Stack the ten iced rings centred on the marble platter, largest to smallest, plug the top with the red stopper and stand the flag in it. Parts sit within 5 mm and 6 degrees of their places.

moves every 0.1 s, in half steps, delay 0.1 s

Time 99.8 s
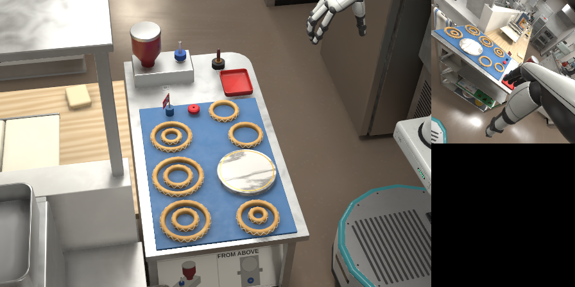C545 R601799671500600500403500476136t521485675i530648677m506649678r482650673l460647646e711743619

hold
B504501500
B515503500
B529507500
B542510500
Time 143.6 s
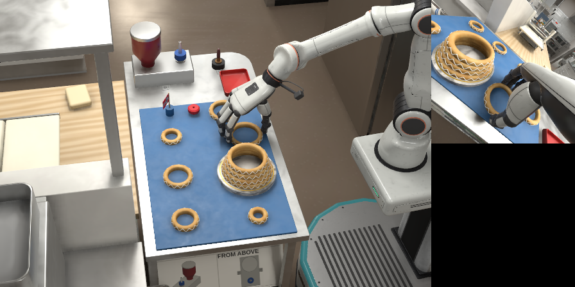C545 R528856617499600499405499468100t522508677i530629678m506629678r482624672l461628655e646741614

Rl500499500
hold
hold
R500480500
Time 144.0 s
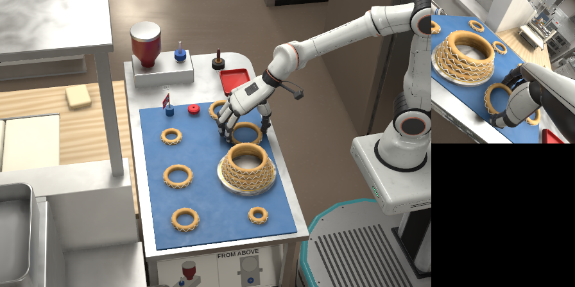C545 R528856617499600499405499468099t522508677i529628678m505629678r482624672l461627655e646741614

R501456497
R499426491501504502500
R500410479500506500500
R500406456500508500500
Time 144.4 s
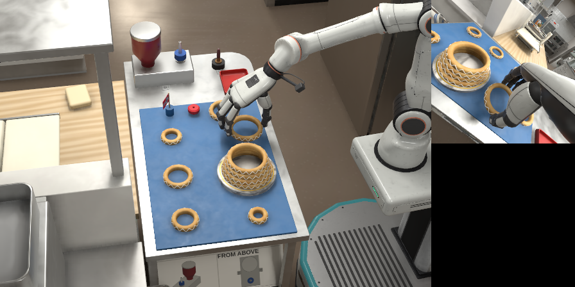C545 R528842615499600499404499471099t522508677i529628678m505629678r482624672l461627655e653740612

R499418434500510500500
R497438414500512500500
R498464400500512500500t499517499m500493500
R497486391498510501500
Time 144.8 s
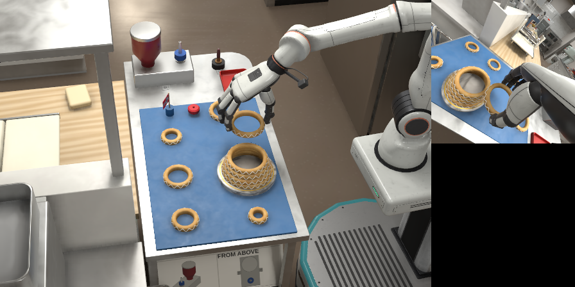C545 R528828594499600500402499480099t522508677i529628678m505629678r482624672l461627655e660740612

R499506394498508501500
R499524410498506501500
R501534433498504501500
R501534465
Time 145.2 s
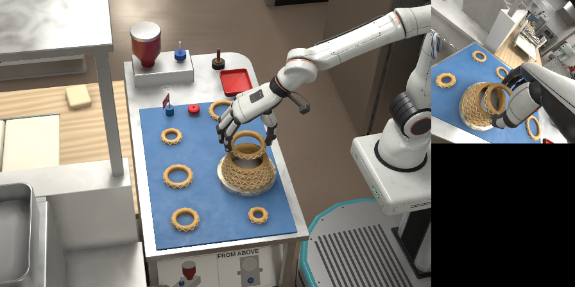C545 R527833578499600501401499485099t521508677i529628678m505629678r482624672l461627655e656740612

R502526487
R502512499
R501504502
hold
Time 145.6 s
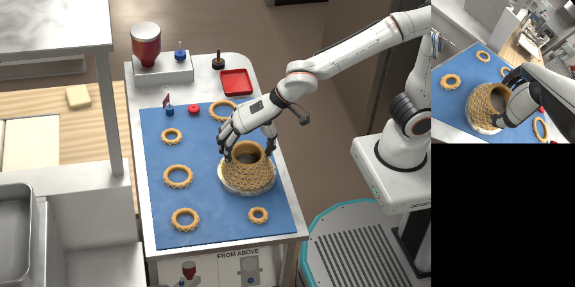C545 R528837576499600500401499485099t521508677i529628678m505629678r482624672l461627655e655740612

hold
Rt500513500i500493500m500495500
Rt500504500i500498500m500498500
Rt500499500i500501500m500501500
Rt500499500i500501500m500501500r500502500l500502500
Rt500499500i500502500m500502500r500503500l500503499
Rt500498500i500502500m500502500r500504500
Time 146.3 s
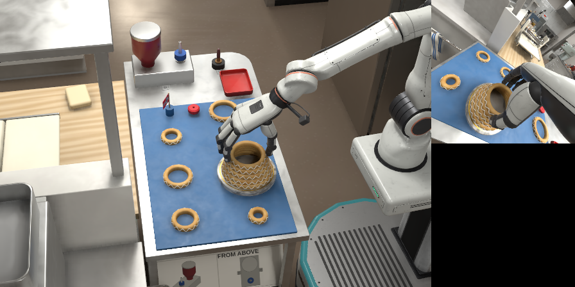C545 R527837576499600500401499485104t521505677i529631678m505631678r482626672l461629654e655740612

Rt500493500i500506500m500506500r500507500l500506498
Rt500487500i500509500m500509500r500512500l500510496
Rt500491500i500506500m500506500
Ri500501500m500502500
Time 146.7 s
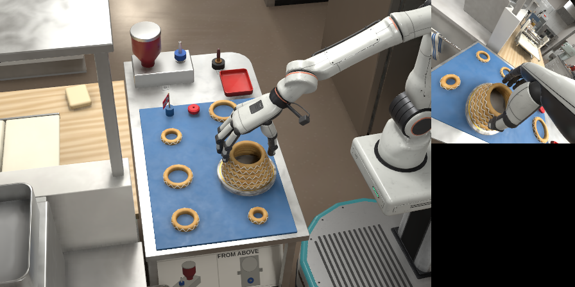C545 R527837576499600500401499485124t521494677i530639678m505639678r482637672l461638651e655740612

Rl499501499
Rt500501500
hold
Rl501498501
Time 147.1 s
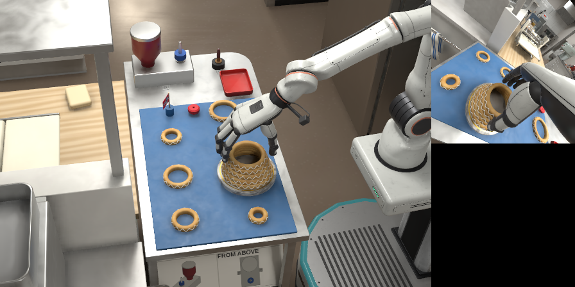C545 R527837576499600500401499485122t521495677i530638678m505639678r482639672l460639650e655740612

hold
R501496502t500503500i500497500m501497500r501496500l500509496
R500482504t500502500i500499500m501499500l499506497
R499470510500502500500t500508501i500496501m500498500l499500500
R495472531500506500500t500502500i500498500m500497500l500496502
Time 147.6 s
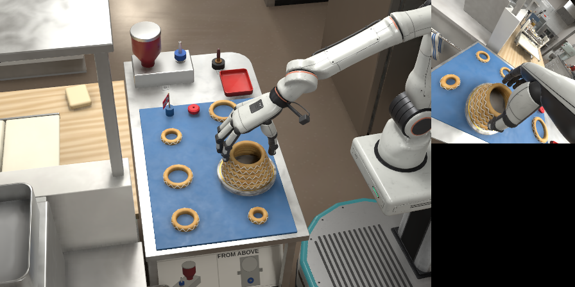C545 R527834577498600500401498485118t521497677i529636678m506637678r483635672l461642648e656740612

R488484555500510500500t500506501i500497500m500498500l500496502
R483496574499518498500t500499499i500501499m500498500
R481502583500524500500t500503500i501500500m500499500
R482506582501526502500t500497499
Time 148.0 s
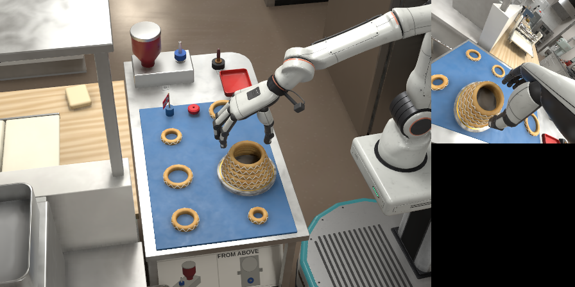C545 R524832591499600499400499498111t521502677i530634678m506634678r483635672l461636652e656740612

R483508579501528502500
R482510577502530499500
R483510574502530499500t500499500i499500500
R483512574503532501500
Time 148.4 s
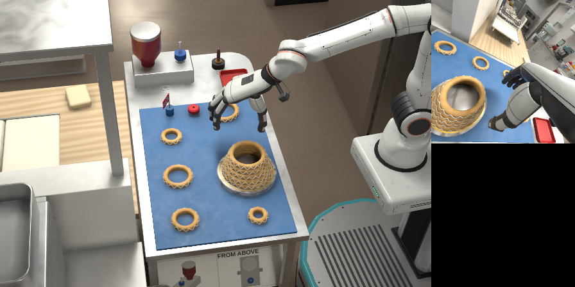C545 R520834606499600499401500517113t521499676i530633678m506634678r483635672l461636652e652740612

R485514573503532501500
R483516574503530501500
R481518575503530501500
R482522577503530501500
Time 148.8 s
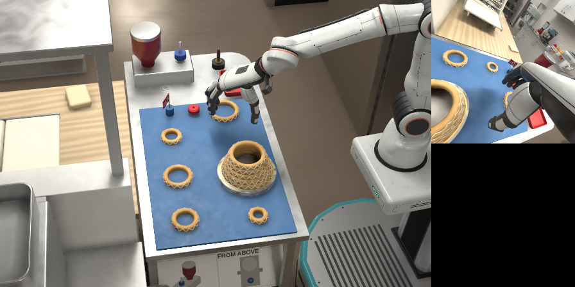C545 R516837622499600499408500539113t521499676i529633678m506634678r483635672l461636652e646741612

R483524579503528501500
R480530578503524501500
R483536574503520501500
R487538558
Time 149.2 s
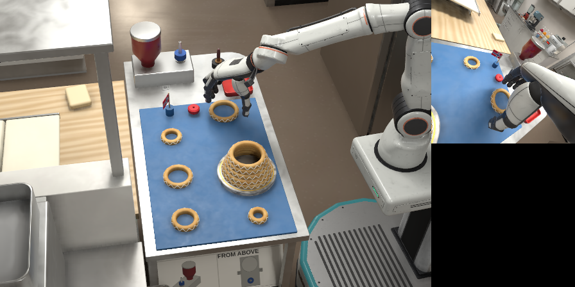C545 R511844641499600499419500558113t521499676i529633678m506634678r483635672l461636652e637742614

R493534536504504502500
R497520515
R502506503503500501500
R502498499
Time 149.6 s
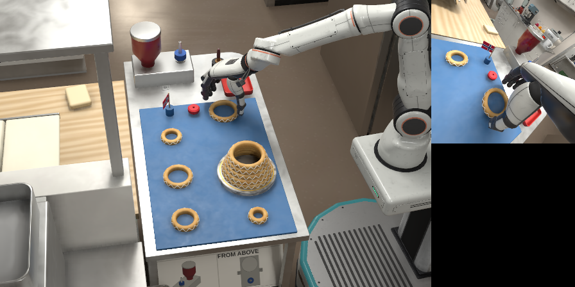C545 R510849646499600500420499559113t521499676i529633678m506634678r483635672l461636652e633743615

hold
R502502499t500503500i500498500m500497500r500496500l500498501
R502518499t500506500i500496500m500495500r500494500l500496502
R502532499m500495500r500494500
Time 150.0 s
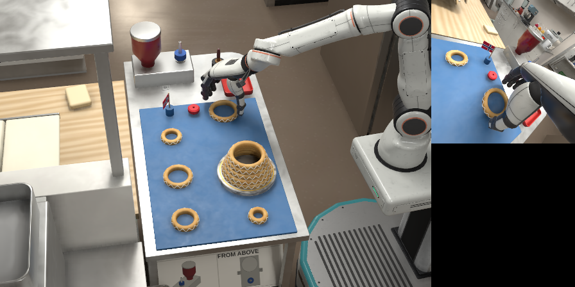C545 R510850646499600501419499559110t521501676i529632678m506633678r483633672l461635652e633743615

R500534500t500505500i500496500m500495500r500494500l500496501
R500522500t500505500i500496500m500495500r500494500l500498501
R503512501t500505500i500496500m500495500r500494500l500494502
Rt500505500i500496500m500495500r500494501l500491501
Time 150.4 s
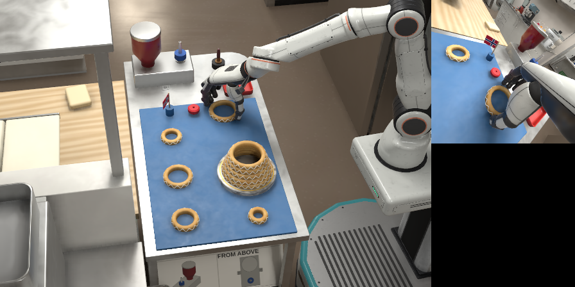C545 R510856646499600500420499559098t521507676i529627678m506626678r483625672l461630654e630744616

Rt500505500i500496500m500495500r499495501
Rt500506500i501496500m500495500r499495500l500496500
Rt500501500i501496500m499500500r500495500l500495500
Ri500496500m500501500r500495500l500494500
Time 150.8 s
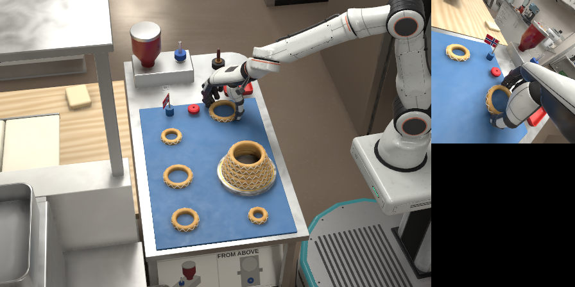C545 R510856646499600500420499559093t521508676i530623678m506623678r482618673l461621655e630744616

Rt500506501i500499500m500499500r500501500l500501500
Rt500513500i500496500m500496499
Rt501521500i500492500m500494500
Rt501522499i499491500m500494499
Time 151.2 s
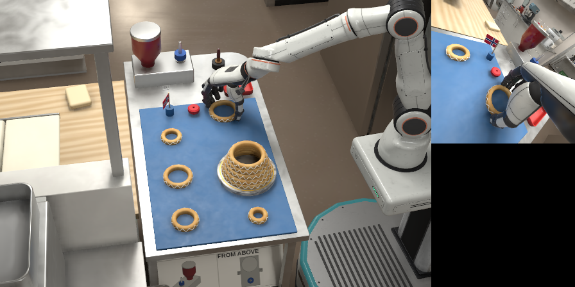C545 R510856646499600500419499559089t521511677i530621678m506622678r482618673l461621655e630744616

Ri499490500m500493500r500499500l500499500
Rm500493499
Rt501520499
Rt501521499i500490500r500499500l500499500
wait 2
R502480499
R503458494
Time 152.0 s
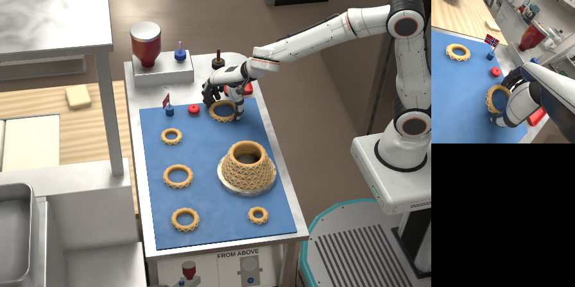C545 R510854646499600500420499559088t522512677i530621678m505622678r482617673l461619655e631744616

R507436473501498502500
R513428446500496500500
R518432423500494500500
R520442410500492500500
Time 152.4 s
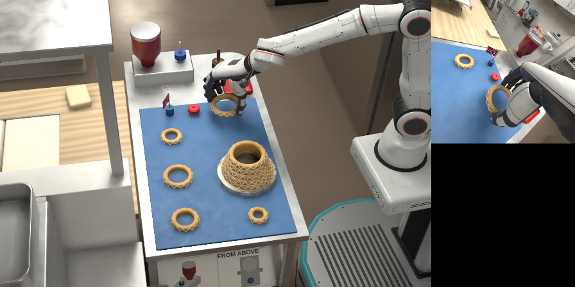C545 R513841636498600501418498557088t522512677i530621678m505622678r482617673l461619655e640741613

R523450404500492500500
R524456398499490498500
R525464395498490497500
R526470393498490497500t500519498m501492499
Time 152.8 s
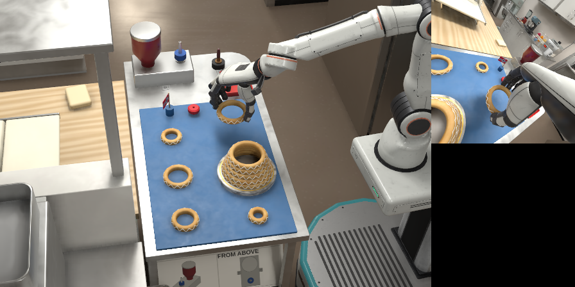C545 R518832614498600501415498552088t522512677i530621678m505622678r482616673l461619655e649740611

R527476394499490498500
R526480393497490499500
R526486393496492498500
R525494395496492498500
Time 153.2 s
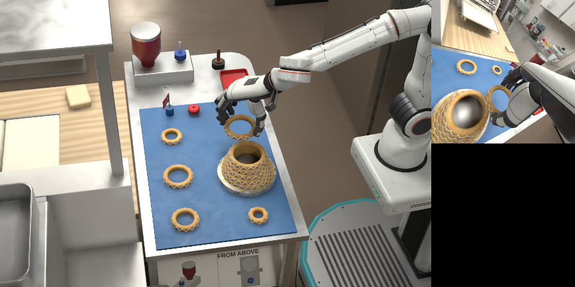C545 R523827591498600502412497547088t521512676i530621678m506622678r482616673l461619655e652740611

R521510412
R515520434
R510526464
R505524488
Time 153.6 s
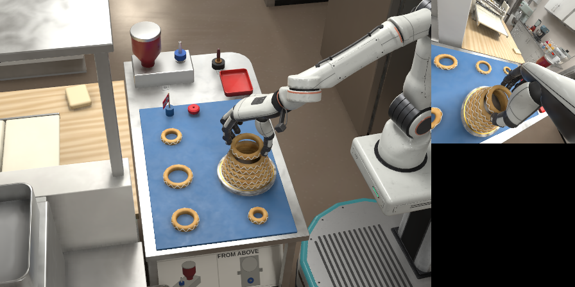C545 R527831577498600501411498545088t521512676i530621678m506622678r482616673l461619655e649740609

R502514499
hold
hold
Rt500514500i499492500m500494500
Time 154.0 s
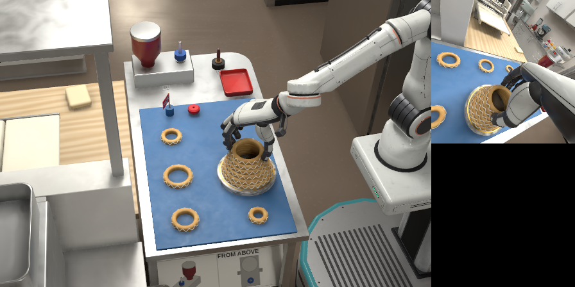C545 R527833576499600500411499545090t521511676i530622678m506623678r482617673l461619655e649740609

Rt500505500i500497500m500498500
Rt500499500i500501500m500501500r500501500
Rt500499500i500501500m500501500r500502500l500502500
Rt500499500i500502500m500502500r500503500l500503500
Rt500498500i500502500m500502500r500503500l500503500
Rt500494500i500506500m500506500r500507500l500507500
Rt500488500i500511500m500510500r500514500l500512497
Rt500491500i500508500m500507500
Rt500496500i500503500m500503500
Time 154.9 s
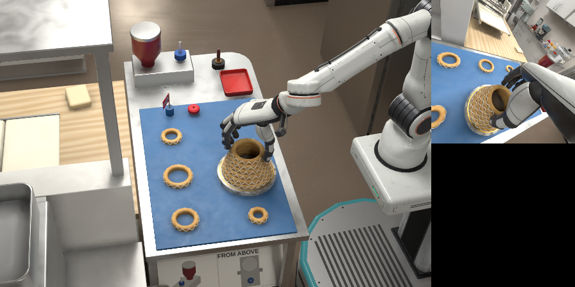C545 R527833576499600500411499545109t521501677i530632679m506632678r482629673l461631653e649740609

hold
Rt500501500
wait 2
R498478501t500505500i500497500m500495500r500496500l500497501
R489458502
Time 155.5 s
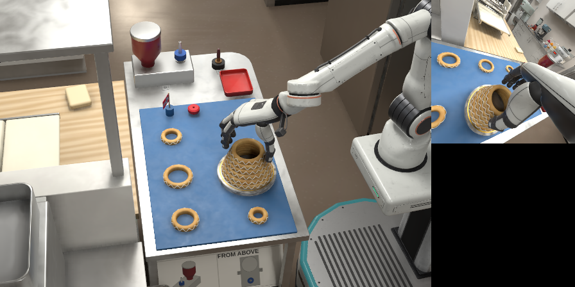C545 R526830576499600500411499545107t521502677i530631678m506631678r482631673l461632653e649740609

R462454499i500497500l500498501
R434468497i500501500m499500500
R409486495t500506501i500498500m500499500
R398502494t500501500i500502500m500500499
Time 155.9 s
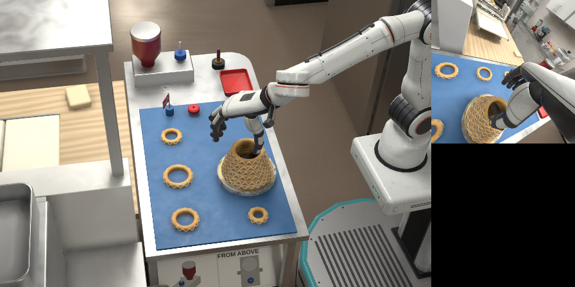C545 R513824575499600500411499545102t521506677i530630678m505629678r482629673l461631653e639742605

R393516495501500502500t500503500i500499500m500499500
R396526495t500497500i500499500
R400538495
R405550495
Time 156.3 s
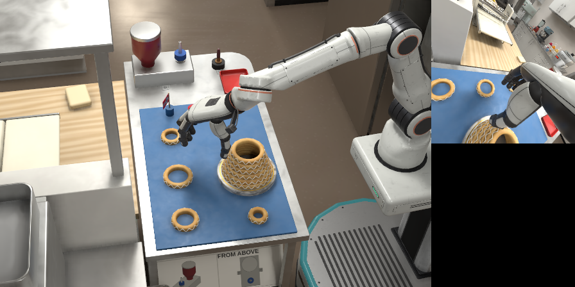C545 R490830574501600501411500545101t521506677i530629678m505628678r482629673l461631653e617750598

R421566495
R436576497
R461570500
R481556499
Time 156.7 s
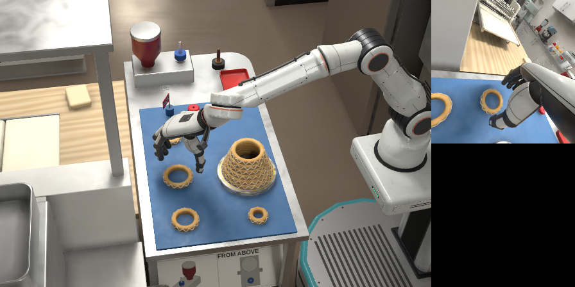C545 R475845573501600501411500545102t521505677i530629678m505628678r482629673l461631653e603759594

R495530499
hold
hold
hold
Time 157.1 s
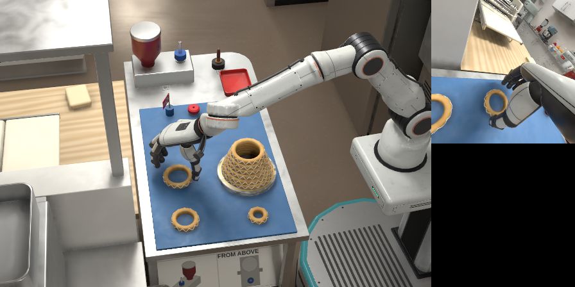C545 R474849572499600501411499545102t521505677i530629678m505628678r482629673l461631653e602760594

R503516501t500501500i500499500m500497500r500497500l500492502
R504532502t500503500i500497500m500495500r500495500l500490502
R504536502m500495500r500495500
R503522501t500503500i500497500m500495500r500495500l500495500
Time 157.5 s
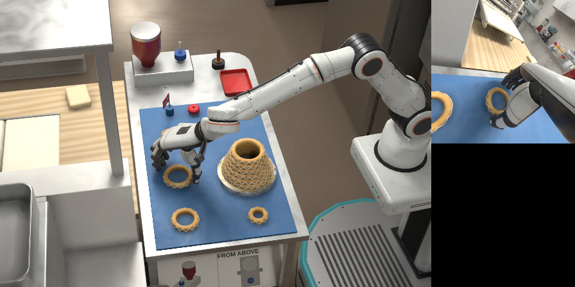C545 R475855572499600501411499545097t521507677i530626678m505623678r482625673l461621655e601761594

R503510501t500503500i500497500m500495500r500495500l500496500
Rt500503500i500497500m500495500r500495500l500496500
Rt500503500i500497500m500495500r500495500l500496500
Rt500504500i500497500m500495500r500495500l500496500
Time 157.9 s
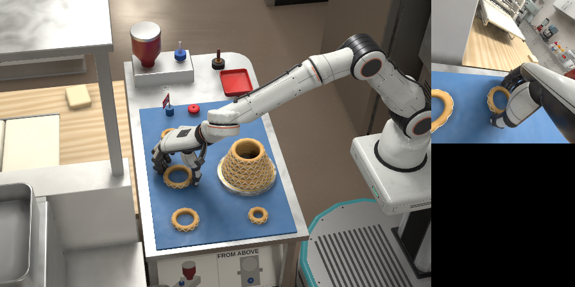C545 R475856572499600501411499545090t521508677i530622678m506617678r482618673l461616655e601761593

Ri500496500m500495500r500495500l500496500
R501500502t500504500m500495500r500495500l500496500
Rt500505500i500496500m500495500r500495500l500496500
Rt501500500i500496500m500500499r500495500l500496500
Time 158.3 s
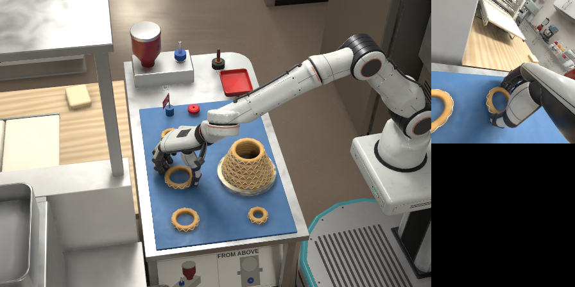C545 R475856572499600500411499545085t521509677i530618678m505613678r482612673l461610655e601761593

Ri500496500m500501500r500495500l500496500
Ri500496500r500495500l500496500
Ri500495500r500495500l500496500
Ri500495500r500495500l500496500
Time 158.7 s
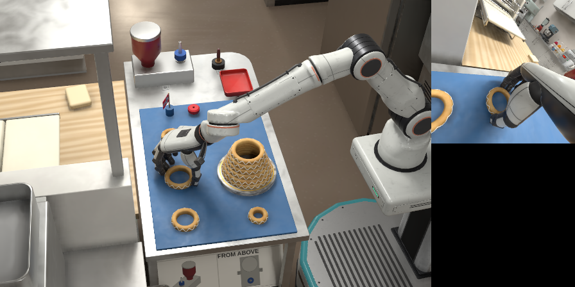C545 R475856572499600500411499545084t521509677i530613678m505614678r482606673l461606655e601761593

Ri500495500r500495500l500496500
Rt500508500i500497499m500498499r500503500l500506500
Rt501516500i500494499m500496499
Rt501523499i500491499m500494499
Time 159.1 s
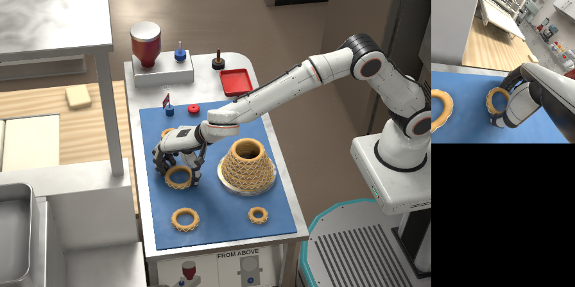C545 R475856572499600500411499545081t521510677i530612678m505613678r482606673l461609655e601761593

R501496502t501521499
R501480502t501522499i499489499m500494499r500499500l500498500
R504458502i499487499m500492499r500497500l500497500
R511428503t501520498i499486498
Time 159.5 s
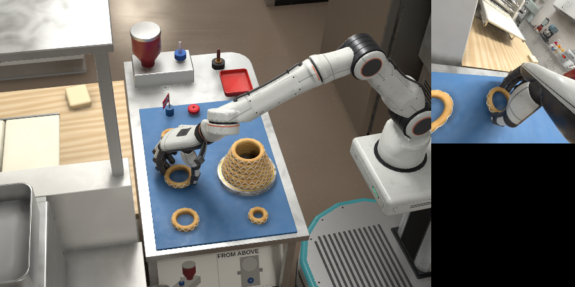C545 R475852572499600501411499545077t521514677i530612678m505613678r482606673l461609655e602760594

R523410503m501491498
R542404506
R561414506
R579428510
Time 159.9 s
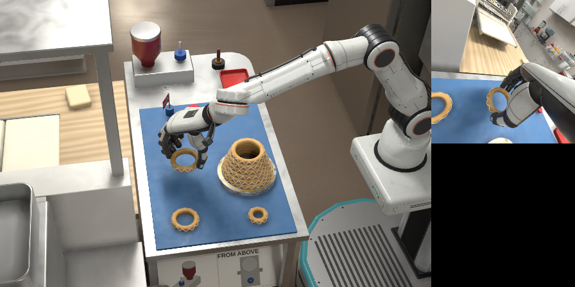C545 R484833573498600500411498545077t521513677i530611678m506611678r482605673l461608655e613752597

R592444512
R601460511
R605472511
R606486513
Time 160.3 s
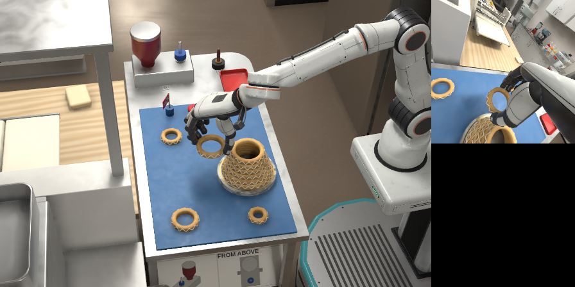C545 R507823576497600500411497545077t521513677i530611678m506611678r482605673l461608655e633743603

R606498513
R591512510
R569522508
R540526505
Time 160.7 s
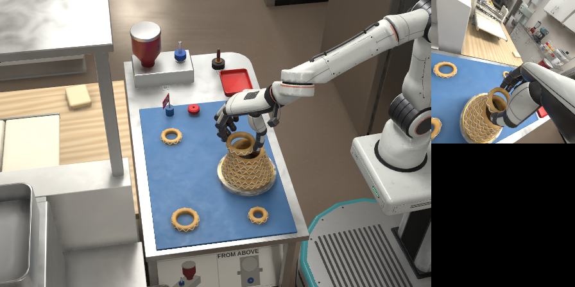C545 R524826578497600500411497545077t521513677i530611678m506611678r482604673l461608655e649740609

R515524503
R503516501
hold
hold
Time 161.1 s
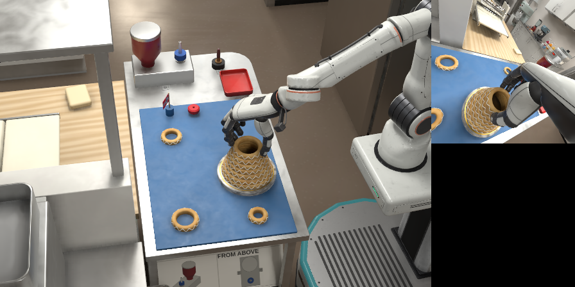C545 R526829578498600501411498545077t521513677i530611678m506611678r482604673l461608655e649740609

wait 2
Rt501516499i500491499m500495499
Rt500505500i500497500m500498500
Rt500499500i500501500m500501500r500501500l500501500
Rt500499500i500501500m500501500r500502500l500502500
Rt500499500i500502500m500502500r500503500l500503500
Rt500498500i500502500m500502500r500503500l500503500
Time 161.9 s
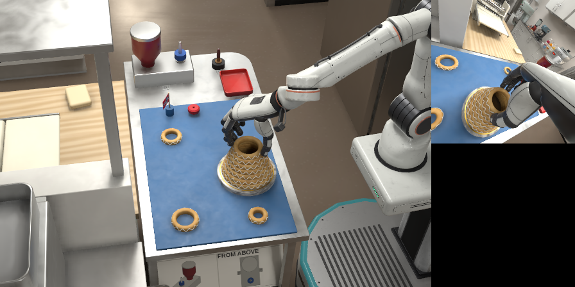C545 R526829578499600501411499545083t521510677i530614678m506614678r482607673l461611655e649740609

Rt500496500i500507500m500507500r500507500l500507500
Rt500491500i500514500m500514500r500517500l500518499
Rt500493500i500512500m500512500r500518500l500518498
Rt500498500r500514500
Rt500503500i500501500m500501500
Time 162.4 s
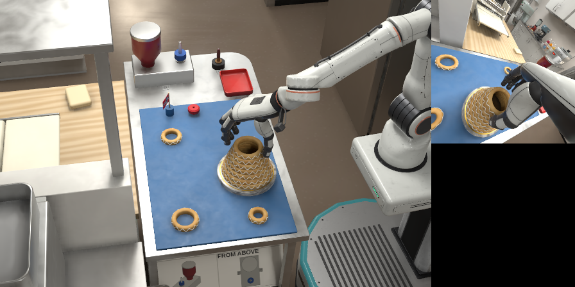C545 R526829578499600501411499545103t521502677i530627678m505627678r482625673l461629654e649740609

Rr500502500
hold
hold
R499482498t500505500i500496500m500496500r500496500l500496502
R494468494
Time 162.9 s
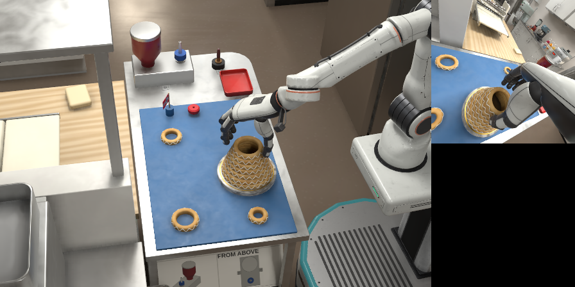C545 R526829578499600501411499545100t521506677i530627678m505627678r482628673l461630654e649740609

R478474478t500501500i500501500m501500500r500496500
R458494459t500505500i500498500m500499500
R441510442t500501500m500499500
R433518432t500504500i500498500
